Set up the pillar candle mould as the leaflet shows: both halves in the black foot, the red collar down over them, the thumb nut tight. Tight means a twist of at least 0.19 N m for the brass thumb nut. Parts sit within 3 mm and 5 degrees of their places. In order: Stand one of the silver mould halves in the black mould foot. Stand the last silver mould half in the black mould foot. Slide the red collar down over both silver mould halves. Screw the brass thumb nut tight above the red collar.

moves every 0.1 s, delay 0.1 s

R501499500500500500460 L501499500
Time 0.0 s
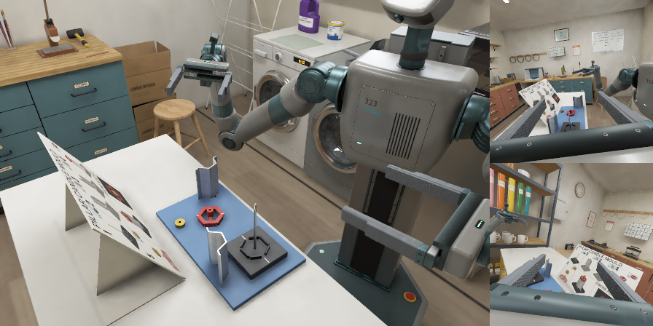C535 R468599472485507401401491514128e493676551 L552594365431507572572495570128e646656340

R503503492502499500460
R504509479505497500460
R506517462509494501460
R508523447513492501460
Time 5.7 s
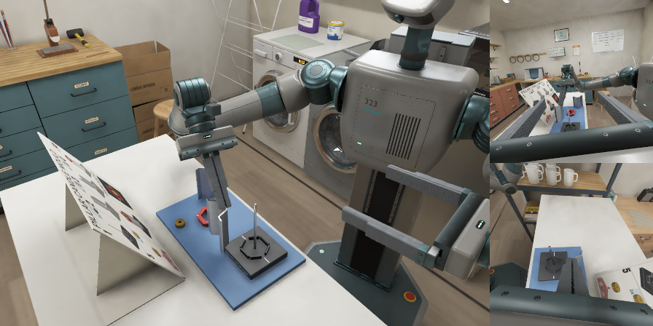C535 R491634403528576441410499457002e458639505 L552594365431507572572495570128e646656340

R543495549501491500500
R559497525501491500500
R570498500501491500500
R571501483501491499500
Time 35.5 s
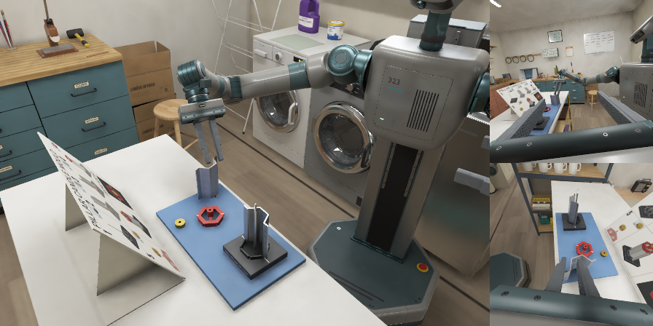C535 R481646461525573437407500463026e490639572 L608594388431507572572495570128e695654376

hold
hold
R501499501500500500474
hold
hold
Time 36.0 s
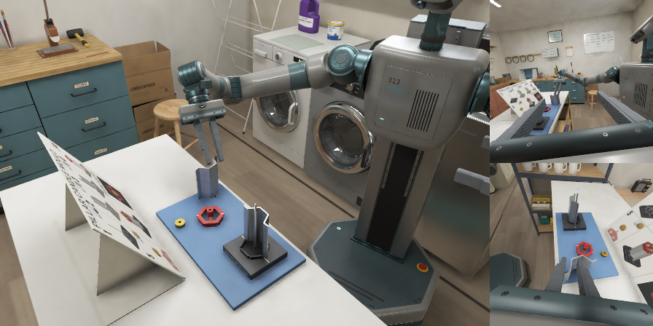C535 R481646460525573437407500463012e490639572 L608594388431507572572495570128e695654376

hold
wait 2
R501486498500502501500
R501474494500504501500
R502467484499510501500
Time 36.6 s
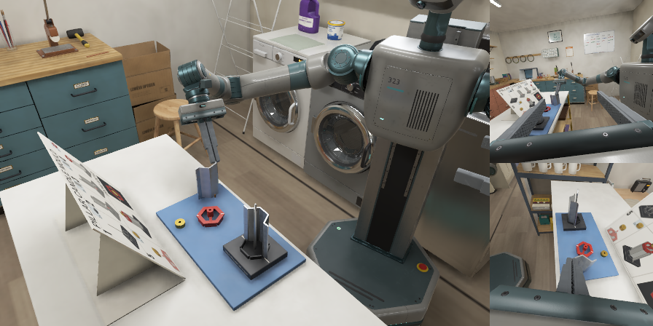C535 R481645460525573437407500464002e490639572 L607594388431507572572495570128e695654376

R504468475499517500500
R505475467499522500500
R505482462499525500500
R504488461499526500500
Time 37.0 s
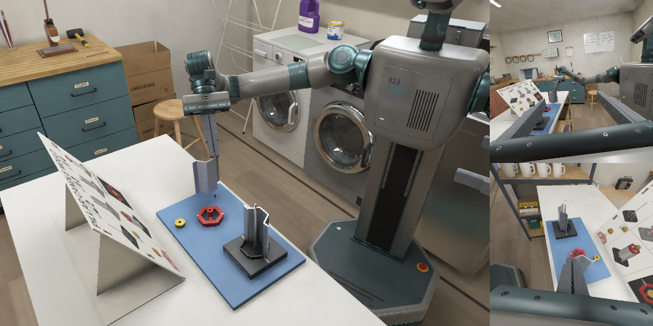C535 R481636453513574434402500480002e488636566 L608594388431507572572495570128e695654376

R504492460499526500500
R503494461499526500500
R504496462499526500500
R505496462499526500500
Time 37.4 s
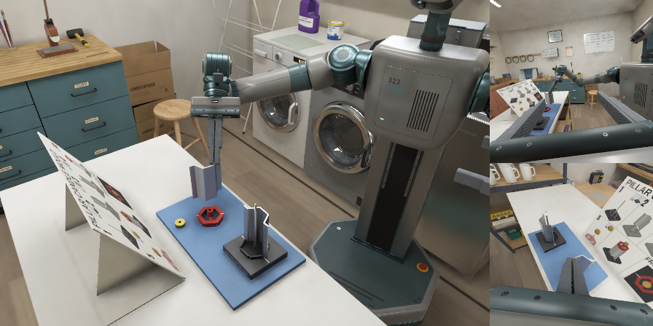C535 R482635441495574433400500507002e486636555 L608594388431507572572495570128e695654376

R505496463499526500500
R506496463499526500500
R507497464500526500500
R509497465500526501500
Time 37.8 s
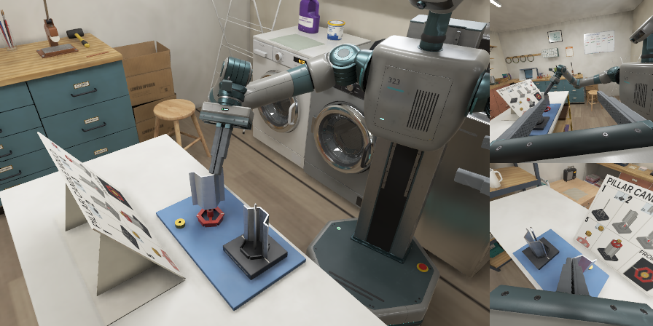C535 R483634429477574436406500534002e486637539 L608594388431507572572495570128e695654376

R510497466500526501500e510494437
R510497467499526501500e510487441
R511497467499526500500e510479443
R512497468499526500500e511474444
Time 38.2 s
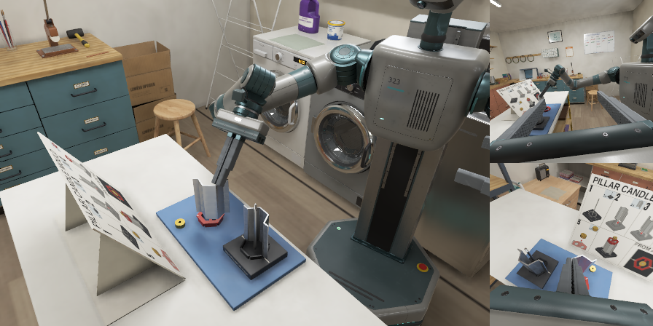C535 R485634418460574445419499559002e488636520 L608594388431507572572495570128e695654376

R513497468500526500500e513472444
R514498468500526501500e517470442
R515498469500526501500e519469444
R517498469499526501500e523466443
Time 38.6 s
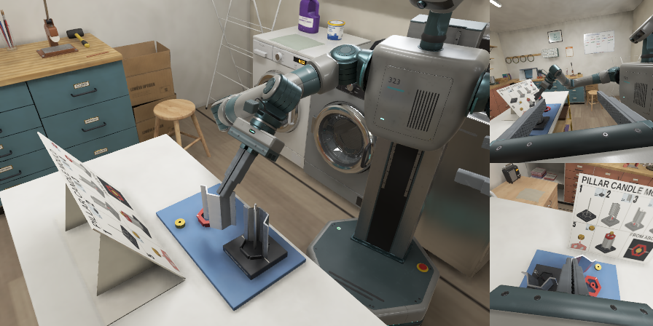C535 R489634408447574459438499579002e491628503 L608594388431507572572495570128e695654376

R518497470499526501500e524463447
R519498470499526500500e529459445
R521499471500526500500e532454447
R524501473500525500500e533452450
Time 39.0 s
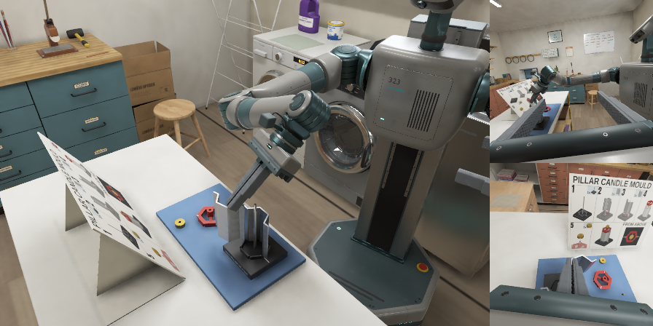C535 R494634398437574475462499593002e498617487 L608594388431507572572495570128e695654376

R526502478499523500500e535453456 Le498501500
R526504489499518501500e527463469
R524505499499512500500e518474481 L500498502
R517505505e509485491
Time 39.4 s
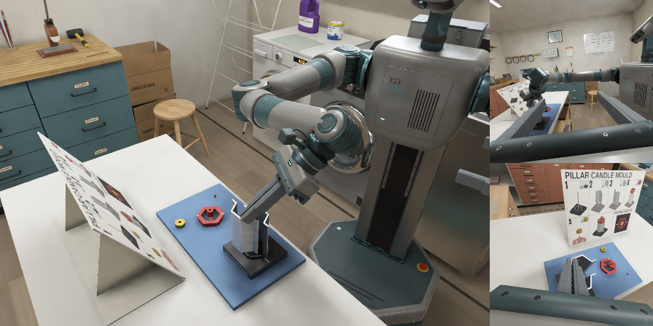C535 R502635391432573490485499599002e508603473 L608594388431507572572495570128e695654376

Re505492495
hold
hold
hold
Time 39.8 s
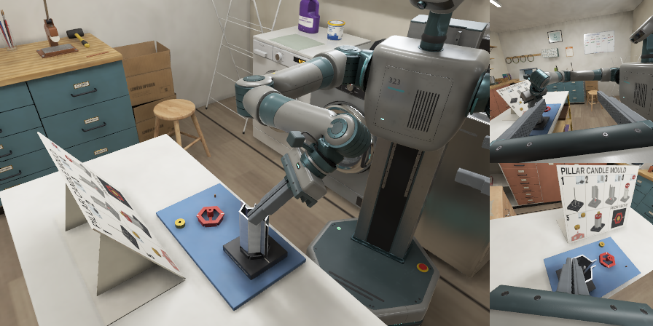C535 R505636392433573493489499599002e510599471 L608594388431507572572495570128e695654376

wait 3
R499498502
R499498503
hold
hold
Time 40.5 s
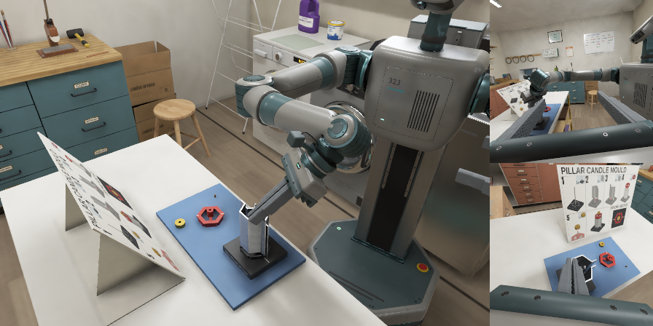C535 R505636392433574493488499599002e510599471 L608594388431507572572495570128e695654376

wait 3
R501500502
R502502503e501496499
R503503504e501493499
R504503505e500490501
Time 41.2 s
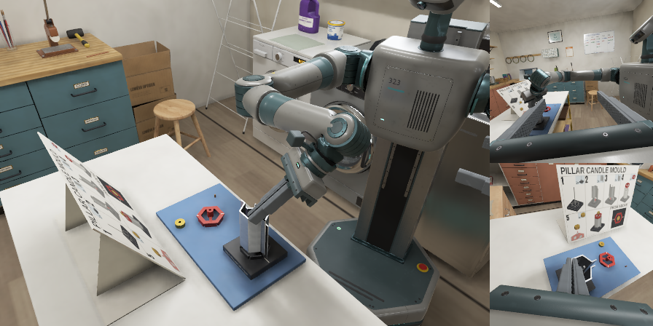C535 R505637392433574493488499599002e509599471 L608594388431507572572495570128e695654376

R503504504e500492501
R502505503e500493501
R501505502e501493500
R500505502e501492500
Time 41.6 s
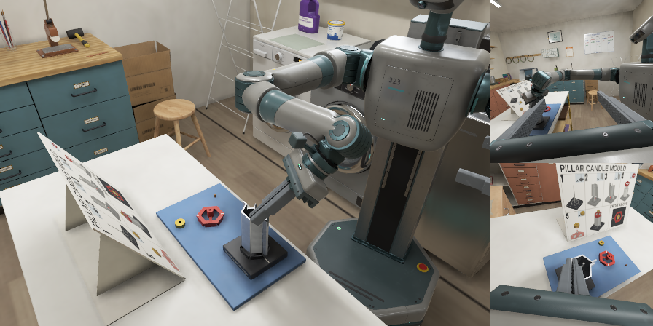C535 R506638393432573492488500599002e509596472 L608594388431507572572495570128e695654376

R500505502e501493500
R500506502e501493500
R500506502e502492499
R500505502e502493499
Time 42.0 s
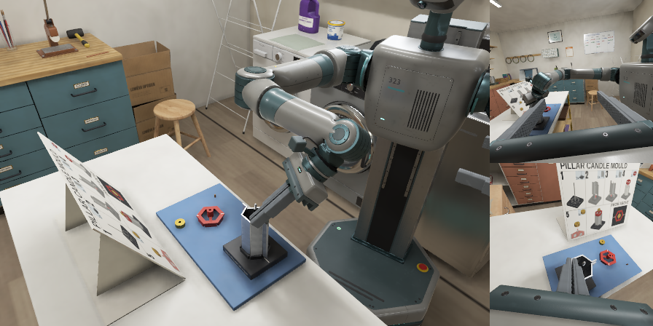C535 R506640393432573492488500599002e509593472 L608594388431507572572495570128e695654376

Re502494499
hold
hold
hold
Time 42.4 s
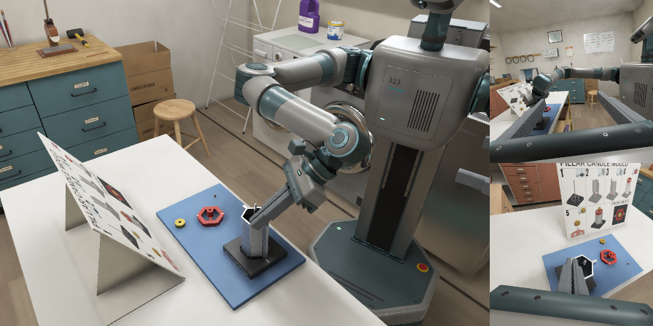C535 R506642393432573493488499599002e509591472 L608594388431507572572495570128e695654376

hold
R500499501500500500511
Re502498498
hold
hold
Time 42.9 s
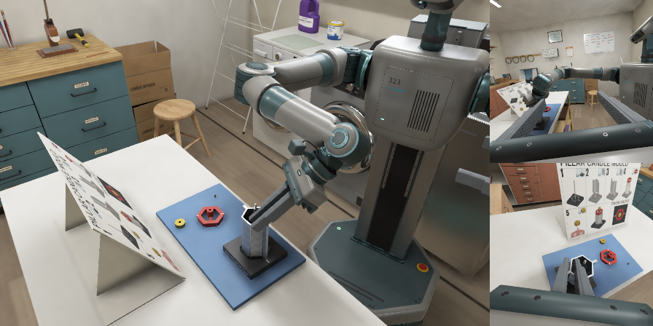C535 R506642393432573493488499599013e509591472 L608594388431507572572495570128e695654376

R504492502e504487499
R510479503e509471498
R516461504e516448499
R520445505e523431502
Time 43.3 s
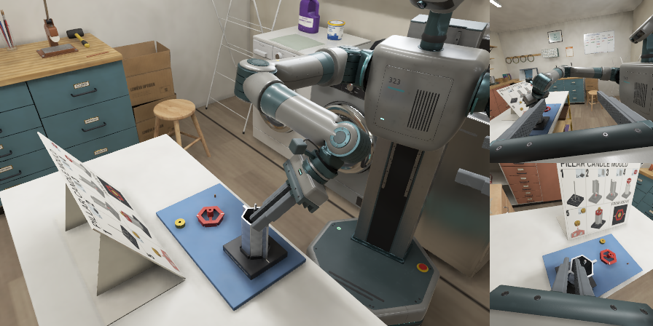C535 R507640393432573493488499599013e510587472 L608594388431507572572495570128e695654376

R512440514e521423512
R496447529500501500500e507431529
R478462546e491444544
R465478559e478459555
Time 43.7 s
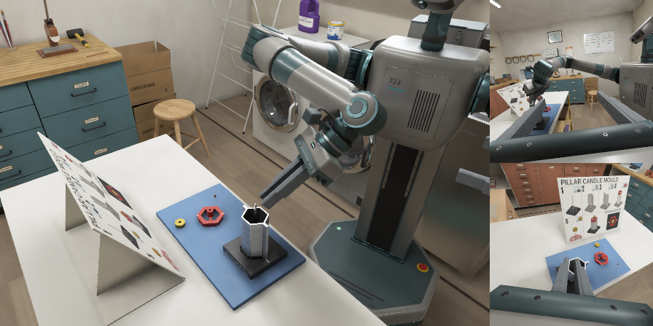C535 R511624396432573492488499599013e516565475 L608594388431507572572495570128e695654376

R458490565e469474561
R457497568500502500500
R459508565
R462522561
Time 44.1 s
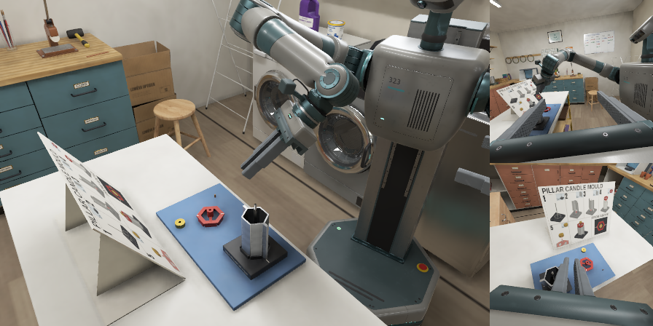C535 R500619414432573493489500599013e508554494 L608594388431507572572495570128e695654376

R469539550
R478556536e476530521
R487567522500501500500e483534503
R493572511
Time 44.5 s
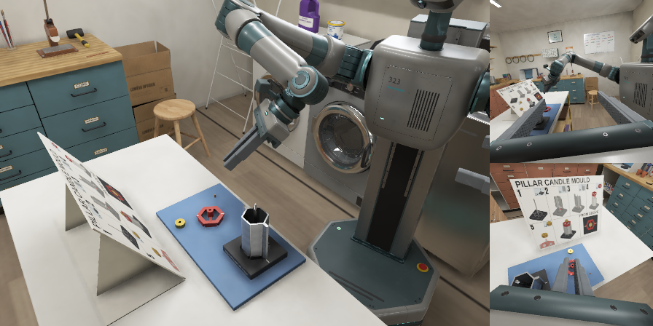C535 R490628430431573493490500600013e498560508 L608594388431507572571495570128e695654376

R495566505500501500500
R495555502e491539487
R495539502e493531491
Re495521494
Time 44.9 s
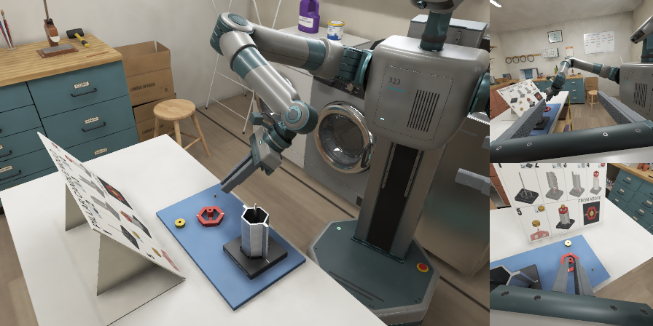C535 R488649432431572494491500600013e494570506 L608594388431507572572495570128e695654376

R498510501500500500500
R500503501
hold
hold
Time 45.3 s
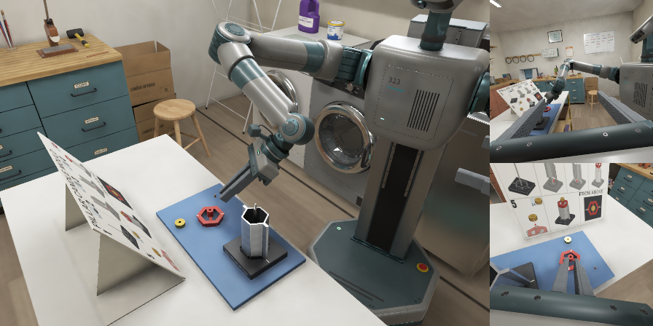C535 R487654432431572495492499600013e493575505 L608594388431507572572495570128e695654376

hold
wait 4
R495507500500500500540
R490514500500500500540
R485522500500500500540
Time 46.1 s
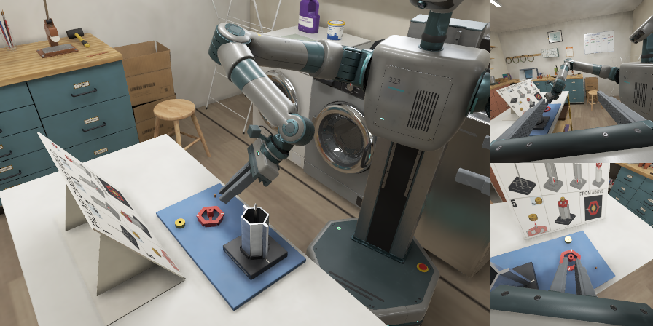C535 R486655432431572495491499600033e493575505 L608594388431507572572495570128e695654376

R482525500499500500537
R481526500
R481525499
R482524500
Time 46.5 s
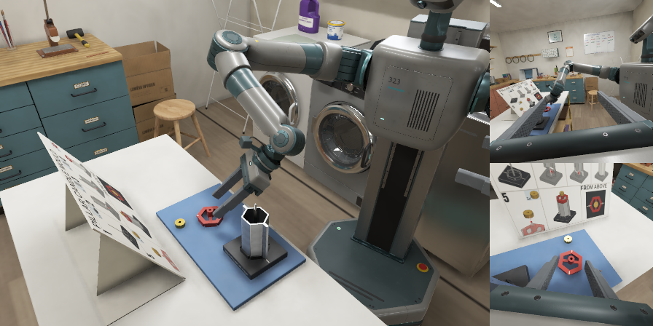C535 R481663432431573494492500600082e491580505 L608594388431507572572495570128e695654376

R484522499
R489516500
R494509500500500501500
R498503501
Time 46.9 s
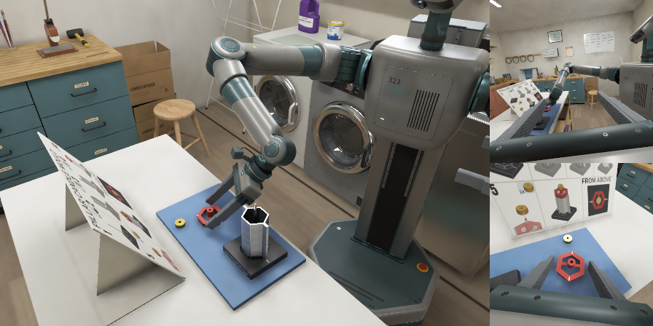C535 R476669431431572494492500600086e490585506 L608594388431507572571495570128e695654376

hold
hold
R500499501500500500460
R500499501500500500460
